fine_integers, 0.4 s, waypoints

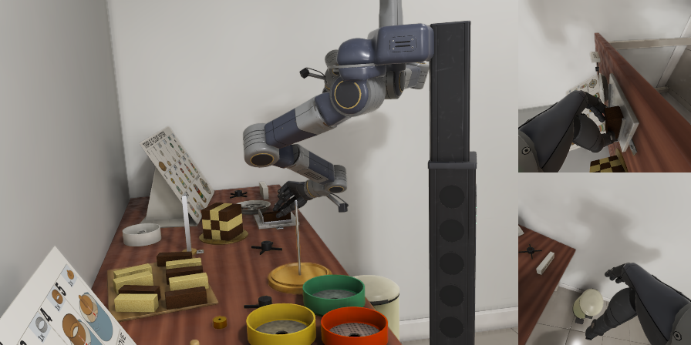R 319 -405 286, 12 5 -99, 29 -96 -2, 96, tips 15 -12 123, 21 106 124, 4 106 125, -13 107 122, -28 104 102. L 406 -116 40, 76 29 -58, -43 90 -11, 25, tips 15 -26 124, 24 -67 126, 6 -65 125, -10 -41 60, -21 -41 55. Base. Camera -161 1474 515, 36 -91 -20, -93 -35 -7
31900,-40539,28578,-30680,-4516,-1918,9600,1493,-1205,12306,2112,10565,12424,394,10632,12532,-1255,10668,12163,-2815,10436,10223,40645,-11634,4017,-5454,21257,1346,2503,1535,-2599,12420,2361,-6697,12551,634,-6507,12518,-950,-4110,6045,-2121,-4053,5458,0,0,0

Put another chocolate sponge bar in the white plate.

31898,-40553,28575,-30674,-4514,-1909,9600,1492,-1200,12307,2113,10562,12425,393,10631,12533,-1256,10666,12164,-2816,10434,10224,40643,-10519,8272,-5464,21349,1341,4105,1553,-1921,12414,2363,-7534,12543,636,-7520,12522,-950,-4010,6345,-2121,-4053,5658,-21,9,0
